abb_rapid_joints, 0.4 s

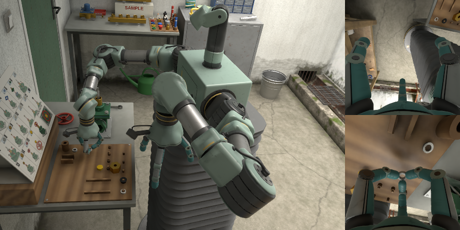R joints 80 37 -105 105 -129 85 -26, 461 -172 34, 0 0 -100, -31 -95 0, 16, tips 0 -16 132, 14 8 132, -14 8 132. L joints 120 68 -81 137 -104 134 -36, 278 299 366, 0 0 -100, 50 -87 0, 142, tips 0 82 147, 71 -41 147, -71 -41 147. Torso joints 408. Base. Camera 487 890 967, -29 -77 -57, -95 29 9
T_ROB_R: MoveAbsJ [80.2,36.8,-104.9,104.8,-128.6,85.5,-25.6], vmax, fine, tool0;
T_ROB_R: g_MoveTo 15.6;
T_ROB_R: Set_thumb [0.0,-16.1,132.2];
T_ROB_R: Set_index [13.9,7.6,132.0];
T_ROB_R: Set_middle [-13.5,7.6,131.9];
T_ROB_L: MoveAbsJ [120.0,68.1,-80.8,136.5,-104.4,134.3,-35.7], vmax, fine, tool0;
T_ROB_L: g_MoveTo 142.1;
T_ROB_L: Set_thumb [0.0,82.0,146.6];
T_ROB_L: Set_index [71.1,-41.0,146.5];
T_ROB_L: Set_middle [-71.1,-41.0,146.5];
Set_torso [407.7];
Set_base [0.0,0.0,0.0];

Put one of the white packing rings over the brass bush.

T_ROB_R: MoveAbsJ [88.3,47.5,-104.7,114.1,-124.8,90.3,-30.2], vmax, fine, tool0;
T_ROB_R: g_MoveTo 0.8;
T_ROB_R: Set_thumb [0.0,-11.1,129.2];
T_ROB_R: Set_index [6.4,3.6,126.8];
T_ROB_R: Set_middle [-6.5,2.7,127.0];
T_ROB_L: MoveAbsJ [120.1,68.1,-80.8,136.6,-104.4,134.3,-35.7], vmax, fine, tool0;
Set_base [0.1,0.0,0.0];
